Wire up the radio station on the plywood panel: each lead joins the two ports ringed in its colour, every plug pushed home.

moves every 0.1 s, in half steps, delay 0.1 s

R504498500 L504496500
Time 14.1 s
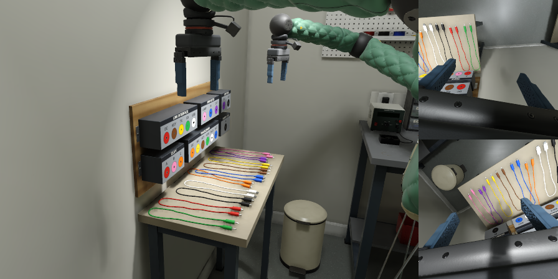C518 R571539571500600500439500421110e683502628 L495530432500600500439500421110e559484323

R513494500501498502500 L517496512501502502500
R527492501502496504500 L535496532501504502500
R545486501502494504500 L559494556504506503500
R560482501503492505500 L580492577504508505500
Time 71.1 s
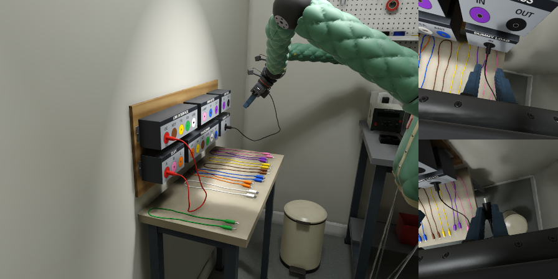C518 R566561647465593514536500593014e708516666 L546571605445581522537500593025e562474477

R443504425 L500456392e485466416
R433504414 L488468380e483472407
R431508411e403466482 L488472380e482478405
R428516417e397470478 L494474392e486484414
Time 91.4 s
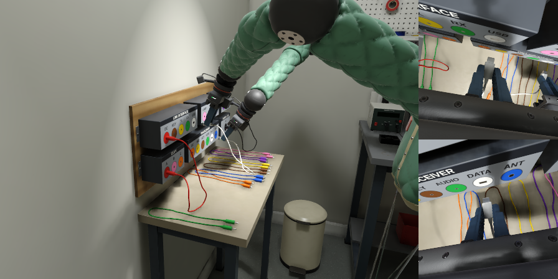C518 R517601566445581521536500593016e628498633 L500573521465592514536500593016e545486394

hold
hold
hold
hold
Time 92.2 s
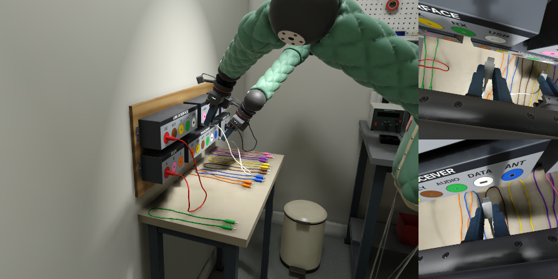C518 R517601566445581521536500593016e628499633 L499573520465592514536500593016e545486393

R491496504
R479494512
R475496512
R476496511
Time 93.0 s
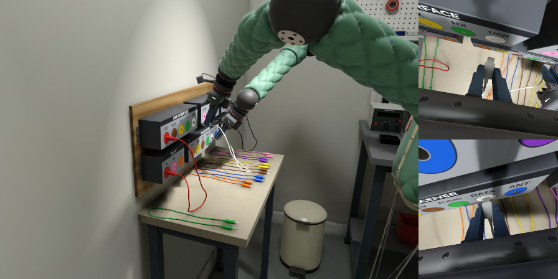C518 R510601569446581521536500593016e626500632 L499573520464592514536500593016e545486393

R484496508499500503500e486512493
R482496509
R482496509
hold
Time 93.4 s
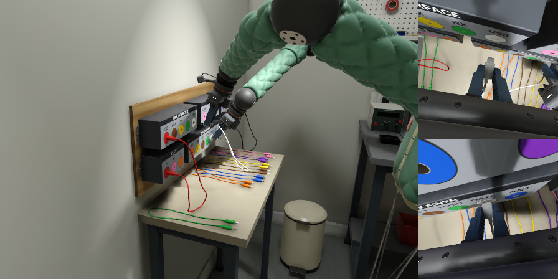C518 R508600570446582520536500593016e625500631 L500572520464592514536500593016e545486394

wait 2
R496496502
R502498499502500504511
hold
R502496499
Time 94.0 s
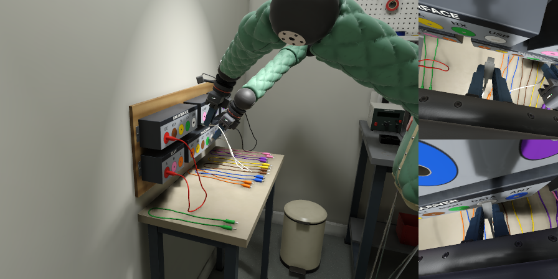C518 R508600570446582521537500593016e625500631 L499573521465592514536500593016e545486394

hold
L502494499
L491494504
L478496510
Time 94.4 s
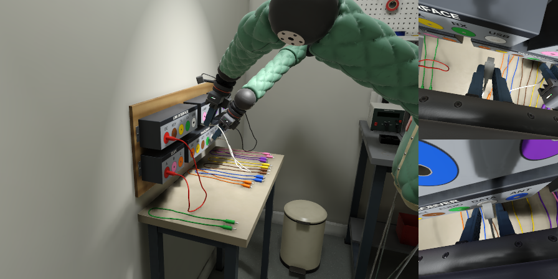C518 R508600570446581521536500593027e625500632 L499573520464592514536500593016e545486393

L475498512
L476496511e488510530
L482496509
L486496507
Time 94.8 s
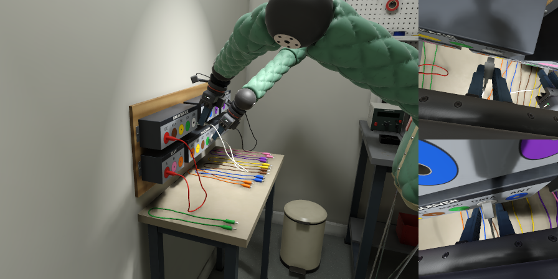C518 R508600570446581521536500593027e626500632 L494573523465593514536500593016e544487396

L489498505
L487496506
L483496506
L481498507
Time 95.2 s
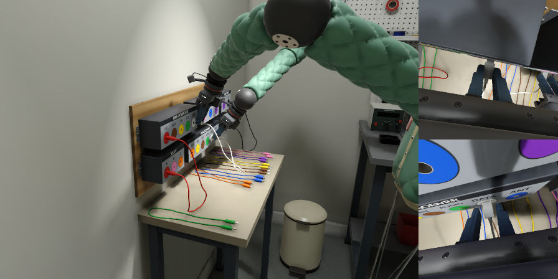C518 R508600570445581521536500593027e625500632 L491572524465593514536500593016e543487398

hold
hold
hold
hold
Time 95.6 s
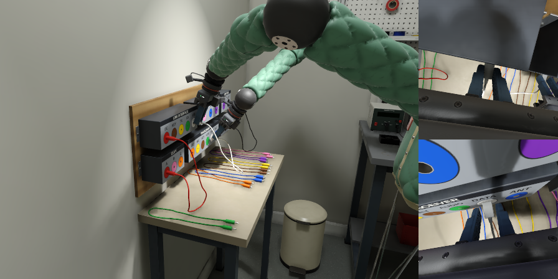C518 R508600570445581521536500593027e625500631 L490572524466593513536500593016e543488399

L496498502
L500498500502500504511
L502498499
hold
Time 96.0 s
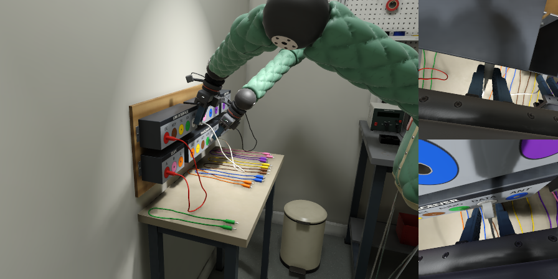C518 R508600570446581521536500593027e625500631 L490572524465593514536500593017e543488399

hold
R508490498 L507488497
R521472492 L514466493
R535448486 L524444491500502500500
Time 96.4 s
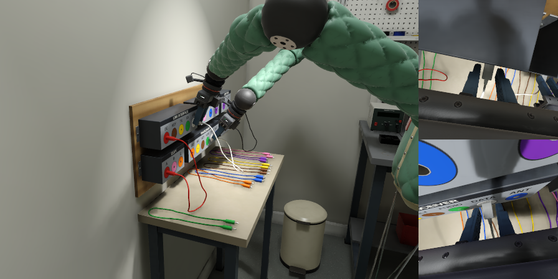C518 R508600570446581521536500593027e626500632 L490572524465592514536500593027e543487398

R550422479e529464502 L542436485500516500500e512486479
R563406475e538452502 L558444477500534500500e512496459
R569394472e546448503 L576460469500550500500e509514438
R564396472500498500500e546454505 L587476464500560500500e505528431
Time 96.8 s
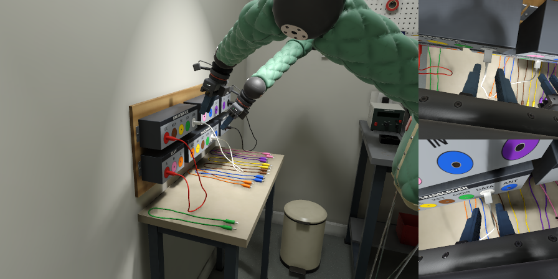C518 R516588567445581521536500593027e634491633 L497562522466592517544500590027e547483390

R566408471500486500500e555466514 L599488458499568498500e504540423
R577424471501470497500e567480526 L612490456499576498500e505546422
R592440470499452494500e584500542 L617492458499580498500e504550429
R602452468498438492500e591518552 L615494463497578499500e502548444
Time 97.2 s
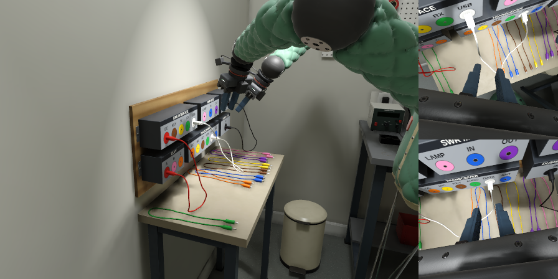C518 R533566560443581515526500597027e649481637 L519557513479592532584500554027e551489372

R609462469499428489500e592530554 L612496470497578499500e498546459
R612470470500424487500e584540551 L607496474497580499500e494544472
R606478472501422484500e569550547 L598498478498578496500e489540485
R596488475504422485500e545552539 L584500485498572496500e483534501
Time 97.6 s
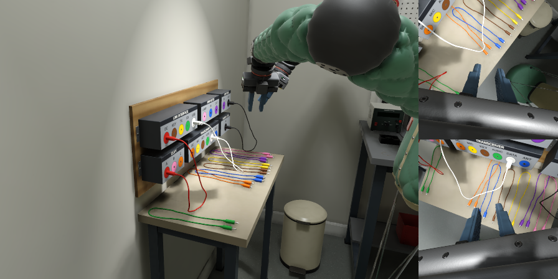C518 R556557553449585488476499597027e670486649 L543556506499593537600501499027e552497360

R587502479507422486500e526552532 L570508489497572499500e478532515
R576512484507422488500e509550524 L561516493498572501500e474532525
R564524490508420489500e491550519 L550530499499570498500e471538533
R547534498509422491504e476546514 L538540502499566498504e469538541
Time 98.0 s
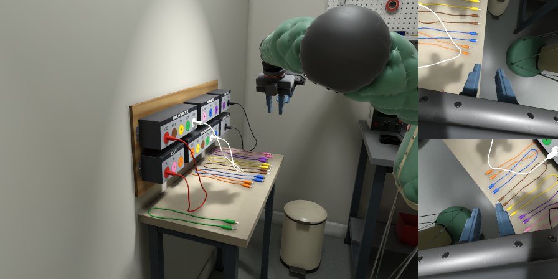C518 R573557549467590471432499573027e679495656 L557557504516593532588501453027e549503361

R530548503510420493500e460546508 L526554508498568501500e461542554
R515556508509422496508e451542503 L514564511498566501511e460544561
R508564512510422498500e445540500 L508574512498564501500e461548563
R505570511509420500508e439540498 L506584513499564503509e463550566
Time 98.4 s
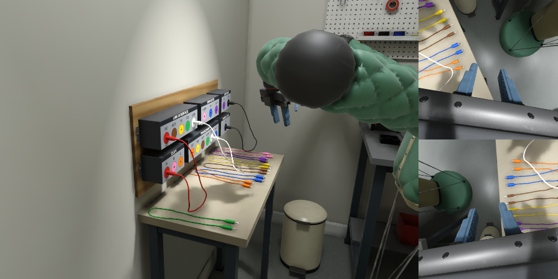C518 R582567550494594466401500517038e674504658 L564569506530594517550500413038e542511370

R502574510510422502500e438538494 L504588514500564504500e465550567
R502580510511422504509e436538490 L503594512500564504509e467552571
R501584511509424505500e438540490 L501598511500562504500e472554566
R498588510509422505504e437542488 L498604510501564506504e472558568
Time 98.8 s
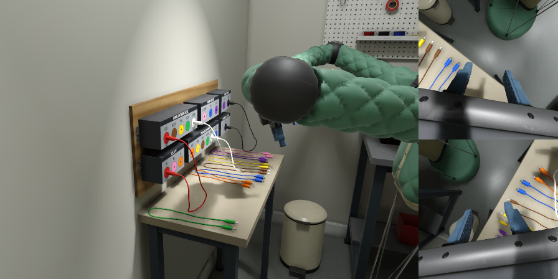C518 R582584553511596474409500459055e662512657 L565589509533594501504500400056e535521383

R494590507506422504500e436544486 L494608510503564505500e476562567
R492588506504424503500e438544485 L485604509501562502500e481560562
R487580506500438500500e444544484 L461592516497550495500e483560563
R481566507497458495500e451542485 L439574524491534485500e483558568
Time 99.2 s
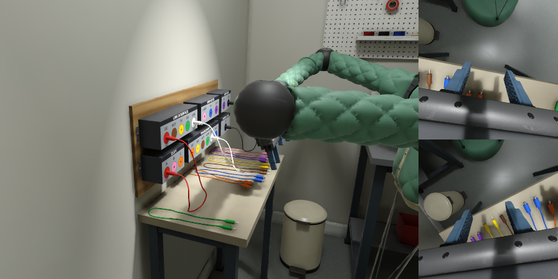C518 R581604555520597488446500416059e651520654 L563612511528595487457500410060e530532396

R479546508495478489500e458536486 L418550532484518476500e489554576
R479526508493494486500 L409528536480506472500e492544581
R485512505494500487500 L421512530481500474500
R490502502496500491500 L444502522486500480500
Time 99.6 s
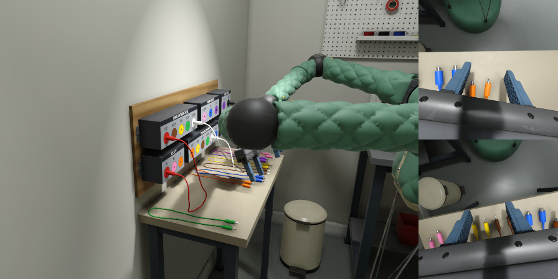C518 R576615557530595489464500407059e643527652 L546625518540587472443500418060e527542411

R495498498499500494500 L471498509493500490500
L493496499
hold
hold
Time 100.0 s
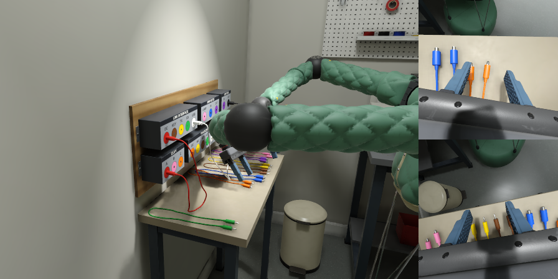C518 R574616558535593487464500407059e641529651 L538626521549581467443501418060e527546418

L500498500
hold
hold
R501496497 L501496497
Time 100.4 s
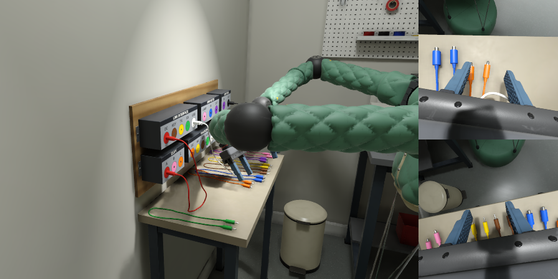C518 R574616558535593487464500407059e641529651 L538626521548581467443500418060e527546418

hold
hold
hold
hold
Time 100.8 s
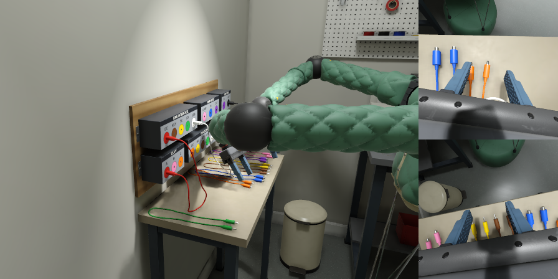C518 R574616558534593487464500407059e641529651 L538625521548581467443500418060e527546418

L501498497500500500462
hold
hold
R503496496
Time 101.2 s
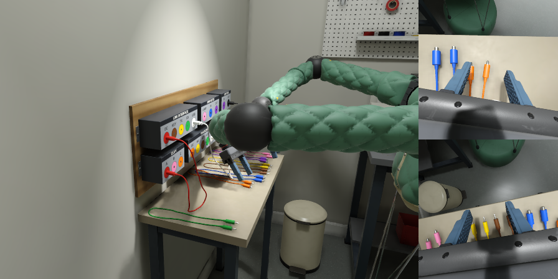C518 R574616558534593487464500407059e641529651 L538626521548581467443500418054e527546418

hold
hold
hold
L501508497500496500500
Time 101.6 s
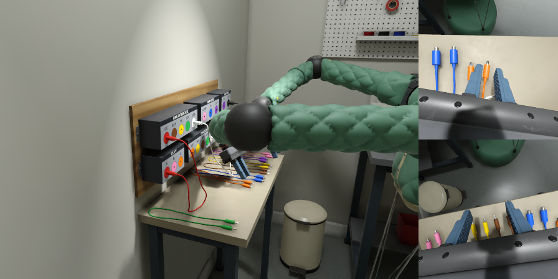C518 R575616557534593487464500407059e641529651 L538625521548581467443500418022e527546418

L501520497500492500500
L503526496
L503526496500496500500
L503524496
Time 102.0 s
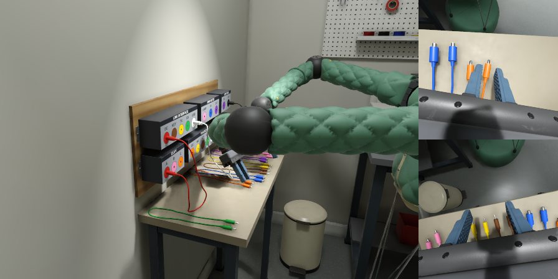C518 R575616557534593487464500407059e641529651 L538629521550581468446500416022e527548418

L502520495e501514511
L502512495
hold
hold
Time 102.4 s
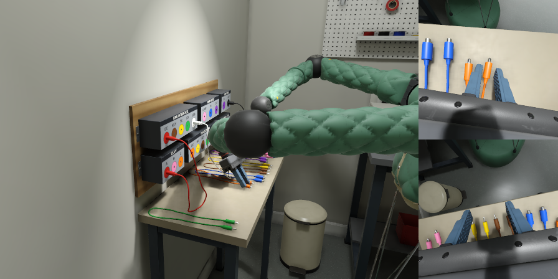C518 R574616557534593487464500407059e640527651 L538634520550581469447500415022e527550418

L502494499501500502478
L502496499
hold
hold
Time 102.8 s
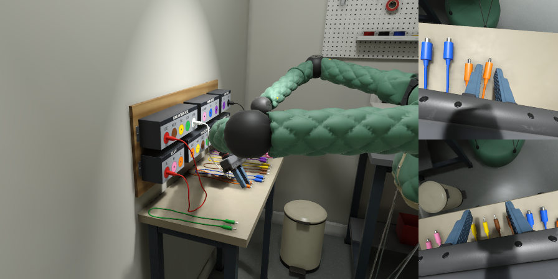C518 R575616557535593487464500407059e640528651 L538634520549581469447500415016e527550418

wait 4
L502496495
hold
hold
hold
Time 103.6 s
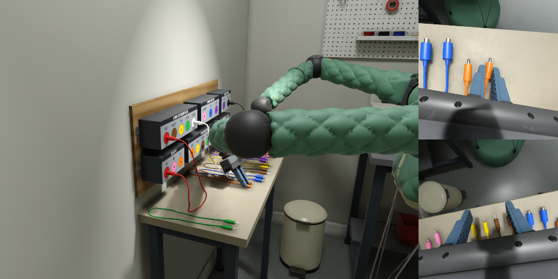C518 R575616557534593487464500407059e640528651 L538634520549581469447500415012e527550417

R501510497501500502500 L501474493504496500500
R500524496502500504500 L500452480512492501500
R499526487503500505500 L498450453522490499500
R492520477502500508500e484512494 L495464427531488496500e514506374
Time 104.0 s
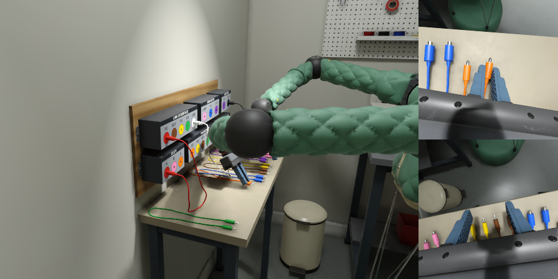C518 R574619557533593487464500407059e640529651 L538629518550583473449503414012e527548412

R483516468502500508500e467514482 L475474419539488493500e521518362
R474514464503500507500e455514475 L455482424540488492500e528530367
R458514453503502507500e438512463 L453486427540486492500e535536377
R446514446503502507500e428512454 L463492431538486491500e539538385
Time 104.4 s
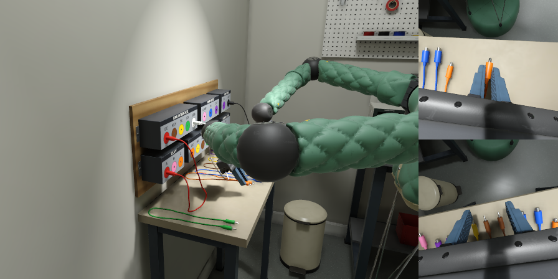C518 R571623551528595489464500407059e635530647 L533623503554584500457528414012e532549382

R433510438503500507500e418510443 L476492449532486492500
R433504437503500505500e418512439 L492492473522490494500
R441502446500500504500e433512447 L501494493511492499500
R460502461 L503496501
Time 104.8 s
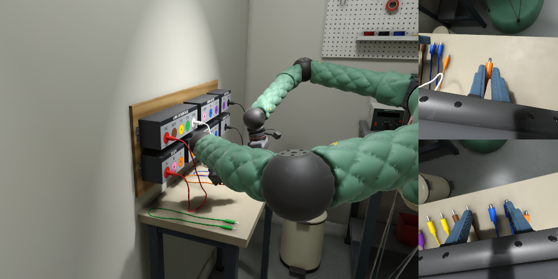C518 R559626540524597491463501407059e619531636 L528622492557579523466548419012e540555362

R480500481499500503500 L504496503500498500500
R496498495
hold
R502496499
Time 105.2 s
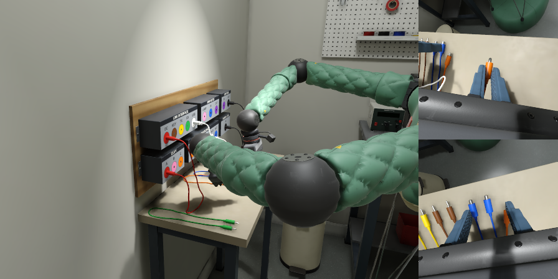C518 R551626533523597491463500407059e614532632 L528622492556578527469550419012e541556360

hold
hold
R504498503 L502496504
L503496505
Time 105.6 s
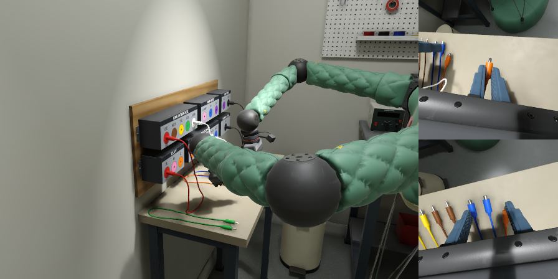C518 R551626533523597491463500407059e614532631 L528622491556578527469550419012e541556360

R504496503
hold
hold
hold
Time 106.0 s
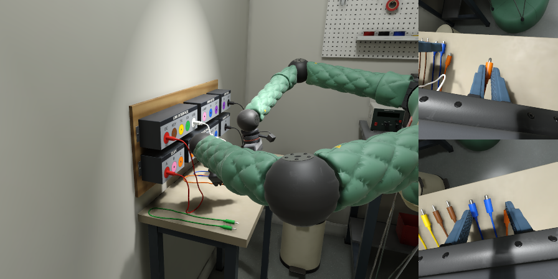C518 R552626533523597491463500407059e614532632 L528622492556578527469550419012e541556361

hold
R503498501500500500462
hold
hold
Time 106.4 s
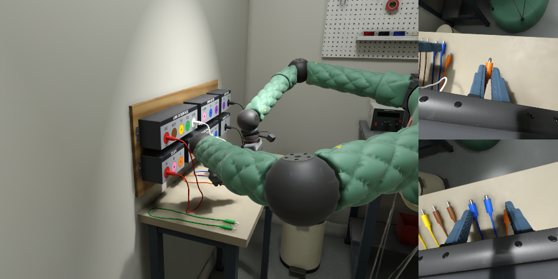C518 R552626533523597491463500407059e614532632 L528622492556578527469550419012e541556361

hold
hold
hold
R503498501
R503508501
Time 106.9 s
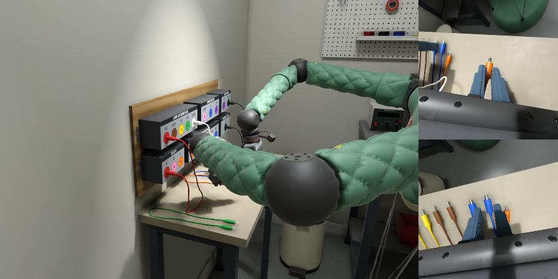C518 R552626533523597491463500407021e614532632 L528622492556578527469550419012e541556361

R503520501501498502500
R503526501 L503498501
R503526501
R503524501
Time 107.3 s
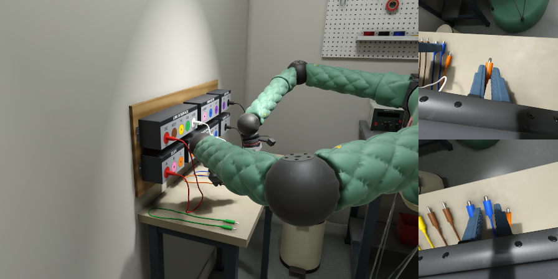C518 R552631533522597491464500407021e613534632 L528622492556578527469550419012e541556361

R503520501
R503512501
hold
hold
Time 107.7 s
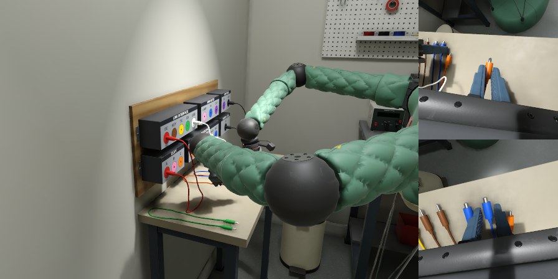C518 R552635533522597491464500407021e613537631 L528622492556578527469550419012e541556361

R503496501500500500478
hold
hold
hold
hold
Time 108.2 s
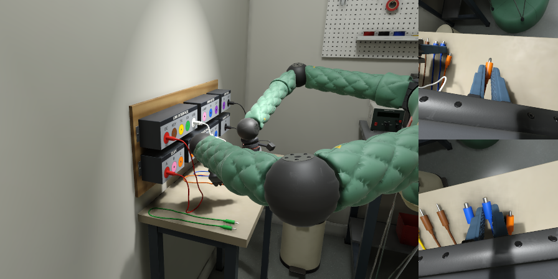C518 R552635533522597492464500407014e613537631 L528622492556578527469550419012e541556361

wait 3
R502476499
R499460494500502500500e495482494
R489466476500508500500
R479484461500514500500
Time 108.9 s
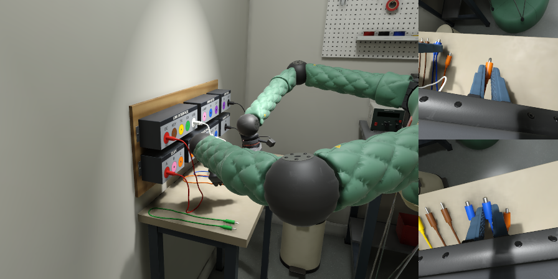C518 R551630532522597491463500407014e613534631 L528622492556578527469550419012e541555361

R472494454500516500500
R472498454500516500500
R473500453498516501500
R477504456498516501500
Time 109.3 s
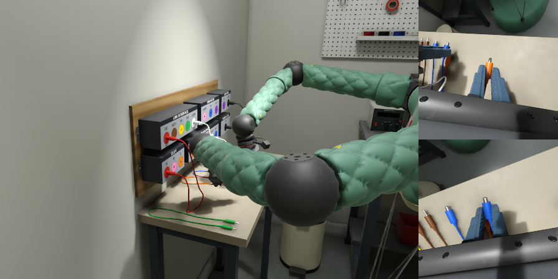C518 R545629522522597489452501412014e606534624 L527622492556578527469550419012e541556361

R485520474500512500500e474516473
R495532489501504502510e479522479
R500522500501500502509
hold
